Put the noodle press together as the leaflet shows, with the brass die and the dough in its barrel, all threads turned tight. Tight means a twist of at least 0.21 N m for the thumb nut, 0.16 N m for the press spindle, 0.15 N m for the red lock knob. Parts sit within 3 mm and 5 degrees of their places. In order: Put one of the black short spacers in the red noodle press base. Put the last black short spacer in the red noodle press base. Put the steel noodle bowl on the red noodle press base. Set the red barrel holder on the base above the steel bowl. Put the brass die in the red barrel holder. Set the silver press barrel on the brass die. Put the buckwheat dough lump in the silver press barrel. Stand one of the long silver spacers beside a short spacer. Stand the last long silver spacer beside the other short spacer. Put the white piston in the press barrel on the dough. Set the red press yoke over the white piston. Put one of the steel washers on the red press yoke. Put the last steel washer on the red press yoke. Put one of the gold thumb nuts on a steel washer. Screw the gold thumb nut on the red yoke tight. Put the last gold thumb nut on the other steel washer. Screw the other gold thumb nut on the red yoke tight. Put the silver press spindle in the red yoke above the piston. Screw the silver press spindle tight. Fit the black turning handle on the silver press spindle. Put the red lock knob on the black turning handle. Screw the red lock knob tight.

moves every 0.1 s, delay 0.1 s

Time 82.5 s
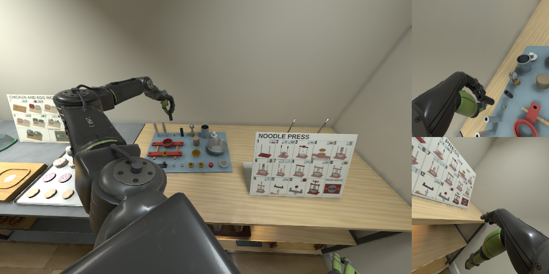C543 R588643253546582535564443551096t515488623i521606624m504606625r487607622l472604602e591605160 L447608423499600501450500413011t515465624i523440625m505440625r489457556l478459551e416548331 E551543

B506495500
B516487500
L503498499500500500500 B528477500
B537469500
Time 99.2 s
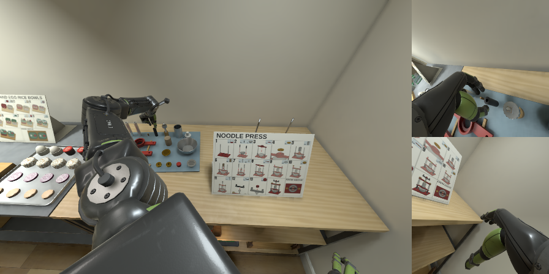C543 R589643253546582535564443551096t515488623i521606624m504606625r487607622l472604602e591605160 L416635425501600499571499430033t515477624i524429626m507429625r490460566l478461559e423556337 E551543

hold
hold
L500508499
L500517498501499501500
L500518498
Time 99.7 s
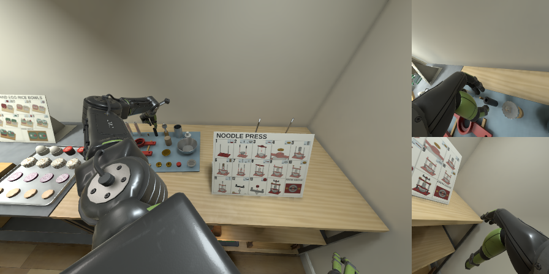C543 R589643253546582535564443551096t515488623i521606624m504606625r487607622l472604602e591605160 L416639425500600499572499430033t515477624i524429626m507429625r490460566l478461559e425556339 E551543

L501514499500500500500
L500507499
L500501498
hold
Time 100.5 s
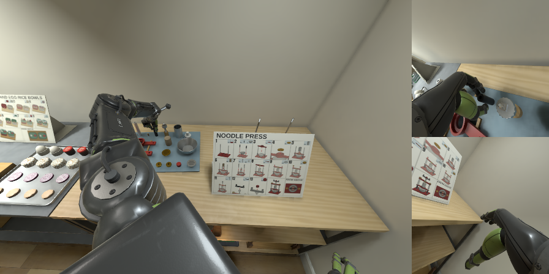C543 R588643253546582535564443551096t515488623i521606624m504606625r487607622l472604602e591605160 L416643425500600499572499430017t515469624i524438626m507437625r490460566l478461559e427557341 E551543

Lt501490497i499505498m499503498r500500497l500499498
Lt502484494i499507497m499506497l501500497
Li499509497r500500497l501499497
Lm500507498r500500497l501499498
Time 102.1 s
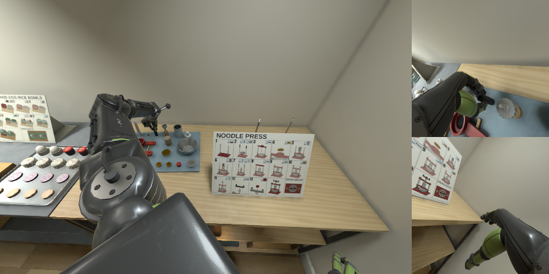C543 R588643253545582535564443551096t515488623i521606624m504606625r487607622l472604602e591605160 L416642425500600499572499430012t515466624i524439625m506439625r490458557l478458551e426556340 E551543

L500458498m500505498
L500449498t501487496
L500448499t502485495i499509497m500506497e486498490
L500451499
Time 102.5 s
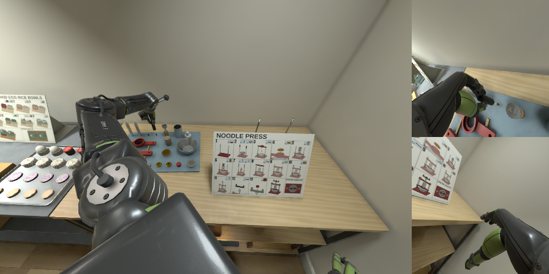C543 R589643253546582535564443551096t515488623i521606624m504606625r487607622l472604602e591605160 L416621425500600500572499430012t514466624i524439625m506439625r490457556l478458551e418556334 E551543

L500462499
L501474500
L501486500
Lt501491497i498506498m500503499
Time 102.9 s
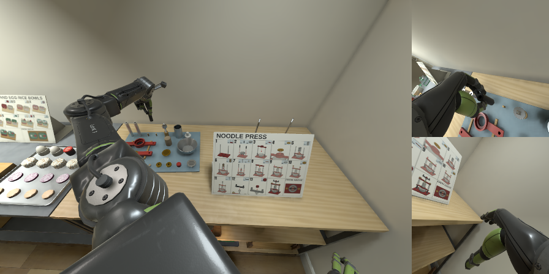C543 R588643253546582535564443551096t515488623i521606624m504606625r487607622l472604602e591605160 L416610425500600499572499430012t514466624i524439625m507439624r490457556l478458551e417556333 E551543

hold
hold
hold
hold
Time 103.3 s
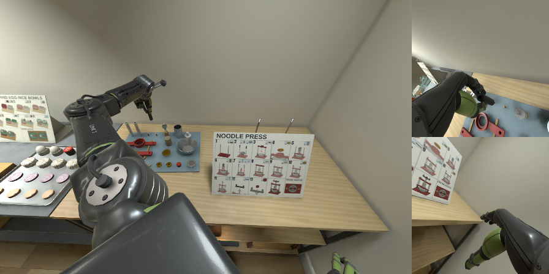C543 R588643253545582535564443551096t515488623i521606624m504606625r487607622l472604602e591605160 L416609425500600499572499430012t514467624i523439625m507439624r490457556l478458551e417556333 E551543

L501499499
Lt502489497
Lm499504499
Li499507498
Lt501488496m500505498
B501499500
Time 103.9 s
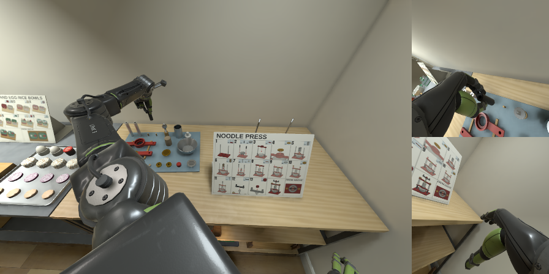C543 R589643253546582535564443551096t515488623i521606624m504606625r487607622l472604602e591605160 L416610425500600499572499430012t515466624i524439625m506439625r490457556l478458551e417556333 E551543

Li499508497m500505498 B505495500
B513488500
Lt501490497i499507497m500503498 B523480500
L506497499i499506498 B532472500
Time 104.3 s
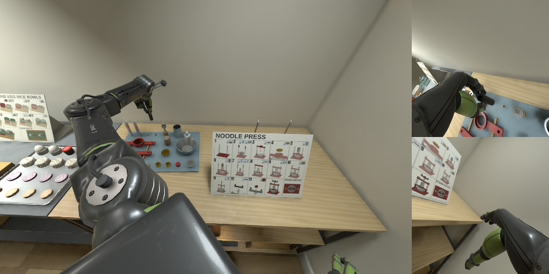C543 R590643253546582535564442551096t515488623i521606624m504606625r487607622l472604602e595605159 L417610424501600499572499430012t514466624i524439625m506439625r490457556l478458551e421556332 E551543

B539465500
B544461500
B547459501
B547459501
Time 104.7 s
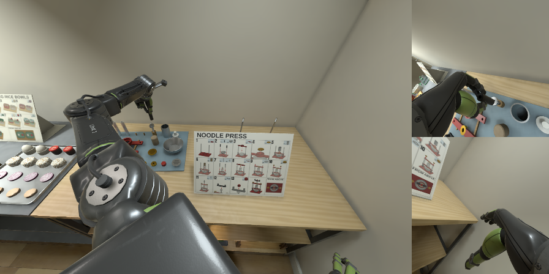C543 R589644253546582535564443551096t515488623i521606624m504606625r487607622l472604602e594605160 L417609425500600499571499430012t514466624i524439625m507439624r490457556l478458551e420556332 E551543

B545460500
B541464500
B535469500
B528475500
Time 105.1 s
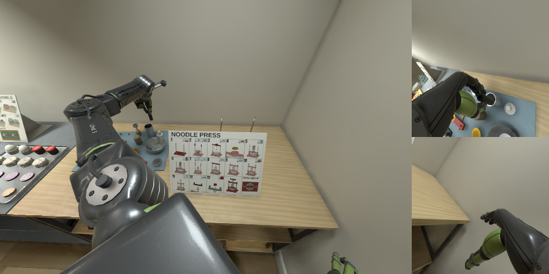C543 R588644253545582535564443551096t515488623i521606624m504606625r487607622l472604602e590605160 L416610425500600499572499430012t514466624i524439625m507439624r490457556l478458551e415556333 E551543

B519483500
B509492500
hold
hold
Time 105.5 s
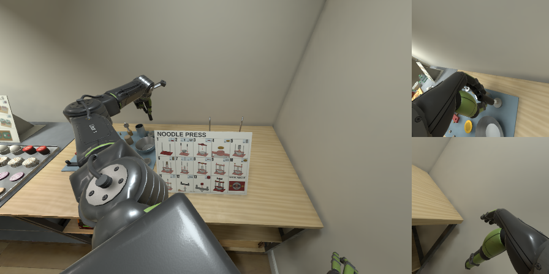C543 R587644253545582535564443551096t515488623i521606624m504606625r487607622l472604602e589606160 L415609425500600499572499430012t514466624i524439625m507439624r490457556l478458551e415556332 E551543

hold
hold
hold
hold
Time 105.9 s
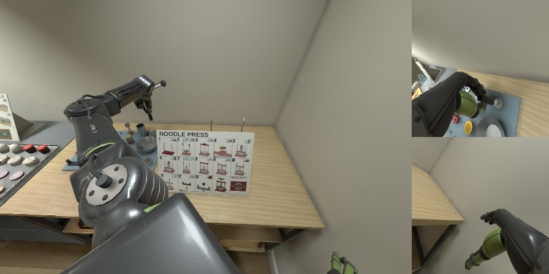C543 R589643253546582535564443551096t515488623i521606624m504606625r487607622l472604602e591605160 L417610425500600499572499430012t514466624i524439625m507439624r490457556l478458551e417556332 E551543

Lt503490497i498507498m499504499
hold
hold
L511493497500503500500
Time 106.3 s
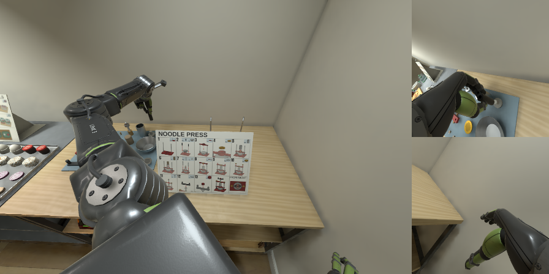C543 R589643253546582535564443551096t515488623i521606624m504606625r487607622l472604602e591605160 L416610425500600499572499430012t515466624i523439625m506439624r490457556l478458551e417556333 E551543

L524487494500506500500t501489497
L538486491500510500500
L547488489500513500500t501488496i499509497m500504498
L552488488500514500500t501487496m500505498
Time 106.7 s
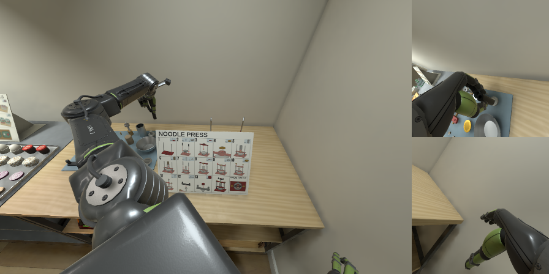C543 R589643253546582535564443551096t515488623i521606624m504606625r487607622l472604602e591605160 L428605422500600499563499423012t515466624i523439625m506439624r490457556l478458551e415556331 E551543

L553488488500514500500t501485495i499510497
L553488488499514500500
L552489488499514499500
L553488488500514499500t501490497i498507498m500503499
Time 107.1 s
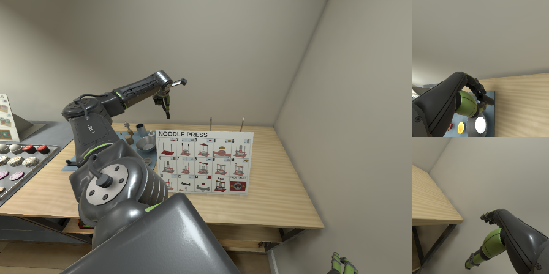C543 R588643253546582535564443551096t515488623i521606624m504606625r487607622l472604602e591605160 L451601417499600499545500411011t514466624i524439625m506439624r490457556l478458551e418555334 E551543

L553488488500514500500
L553488488500515500500
L552488488499515500500
L552488488499514499500
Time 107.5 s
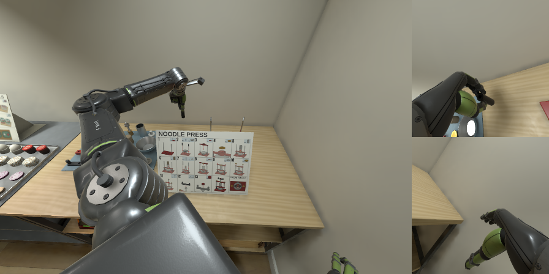C543 R588643253545582535564443551096t515488623i521606624m504606625r487607622l472604602e591605160 L474596412499600500525500403012t514466624i524439626m506439625r490457556l478458551e424553339 E551543

L553488488500514499500
L552488488500514500500
L552489488500514500500e525491513
L552488488500514499500e527490513
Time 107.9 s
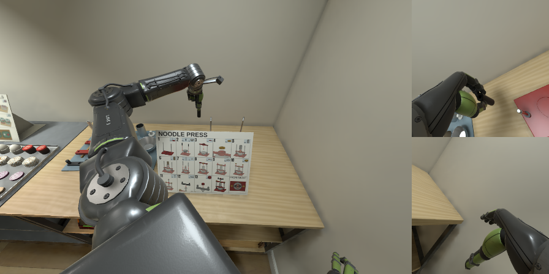C543 R588644253546582535564443551096t515488623i521606624m504606625r487607622l472604602e591605160 L497591407499600499504499400012t514466624i524439626m506439625r490457556l478458551e434550344 E551543

L552487488500514499500e528489512
L552488487500514500500e529491511
L552487488500515500500e531490510
L552489488500515500500e533491509
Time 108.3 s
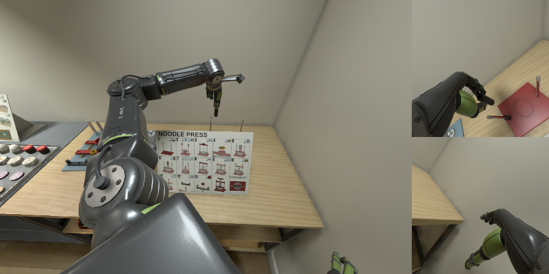C543 R588643253545582535564443551096t515488623i521606624m504606625r487607622l472604602e590605160 L519587403499600499482499402012t514466624i524439626m506439625r490457556l478458551e447546349 E551543

L551488488500514499500e533490507
L549489488500513499500
L545489489501512499500i499508497m500504499
L532498491501509500500
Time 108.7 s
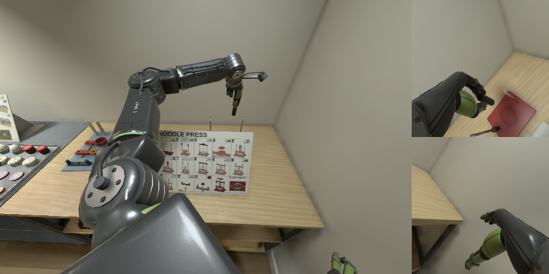C543 R588644253545582535564443551096t515488623i521606624m504606625r487607622l472604602e590606160 L541582398499600499462499408012t514466624i524439626m506439625r490457556l478458551e462542352 E551543

L518505494500505499500
L507504497500502499500t502489497
hold
hold
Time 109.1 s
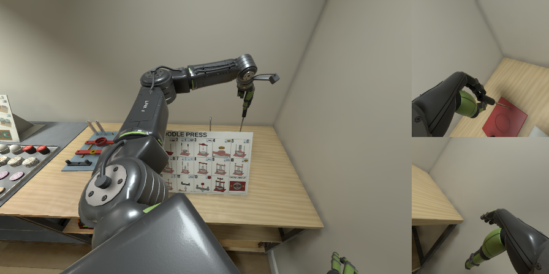C543 R588643253545582535564443551096t515488623i521606624m504606625r487607622l472604602e590606160 L549584396499600499456499410012t514466624i524440625m506439625r490457556l478458551e465542352 E551543

Lt502488496m500505498
L500499498t502487496i498508497
hold
hold
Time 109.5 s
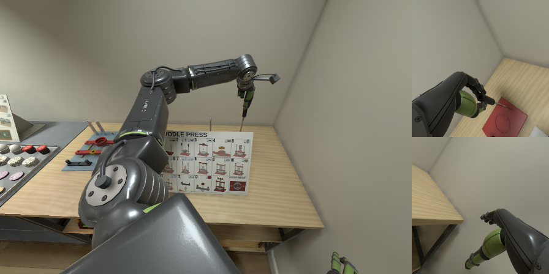C543 R588644253545582535564443551096t515488623i521606624m504606625r487607622l472604602e590606160 L549584396500600499456499410012t514466624i524439625m506440625r490457556l478458551e465543352 E551543

Le501491499
Le501486498
Le502487498
hold
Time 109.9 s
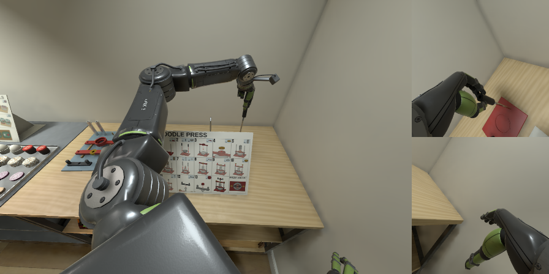C543 R588644253546582535564443551096t515488623i521606624m504606625r487607622l472604602e590606160 L549584396500600499456499410012t514466624i523439625m506440625r490457556l478458551e465538351 E551543

hold
hold
L499499500
L498500500
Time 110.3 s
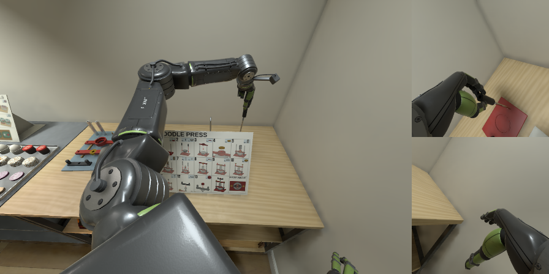C543 R588643253545582535564443551096t515488623i521606624m504606625r487607622l472604602e590606160 L549584396500600499456499410012t514466624i523439625m506440625r490457556l478458551e465538351 E551543

L498502500
L499503500e501499500
L499503499e501498500
L500503498
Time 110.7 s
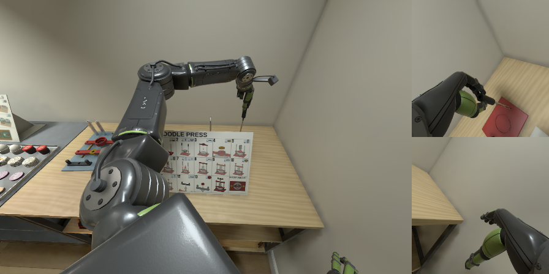C543 R588644253546582535564443551096t515488623i521606624m504606625r487607622l472604602e590605160 L548586397500600499456499410012t514466624i523439625m506440625r490457556l478458551e464538351 E551543

L500503498
L500503498
L500502498
L499501498
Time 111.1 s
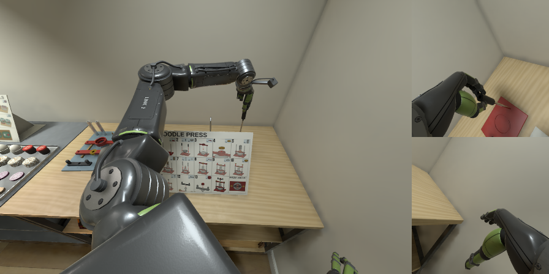C543 R588644253545582535564443551096t515488623i521606624m504606625r487607622l472604602e590606160 L548587397500600499456499410012t514466624i523439625m506440625r490457556l478458551e464539351 E551543

hold
hold
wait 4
L499498498
hold
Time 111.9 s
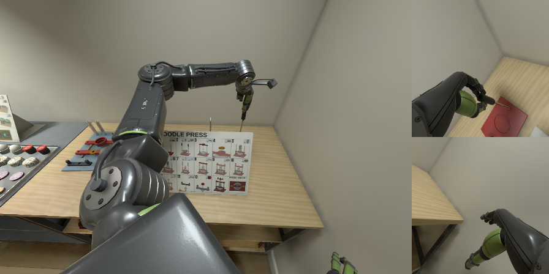C543 R588644253545582535564443551096t515488623i521606624m504606625r487607622l472604602e590606160 L548588396500600499456499410012t514466624i523439625m506440625r490457556l478458551e464539351 E551543

hold
L500505498
L501512497
L500515497
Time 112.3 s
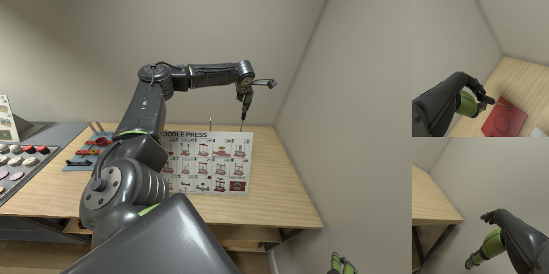C543 R588644253545582535564443551096t515488623i521606624m504606625r487607622l472604602e590606160 L548590396500600499456499410012t514466624i523439625m506440625r490457556l478458551e464540352 E551543

L500514498
L498520499498500498500t502485495m500505498
L499518499497500494500i499509497
L498516499496500492500
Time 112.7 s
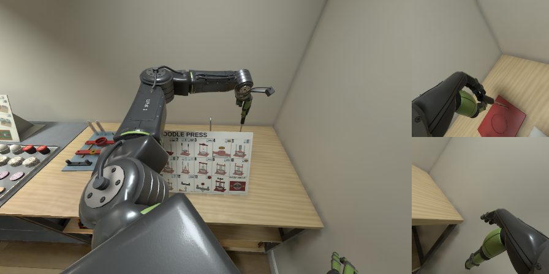C543 R588644253545582535564443551096t515488623i521606624m504606625r487607622l472604602e590606160 L548597396502600498455499410012t514466624i523439625m506440624r490457556l478458551e463543352 E551543

L497515499496500490500t501490497i499507498m500503498
L497515499495500490500m500503499
L498515499495500490500t501489497i498508498m500504499
L498516499495500490500t501487496i498509497m500505498
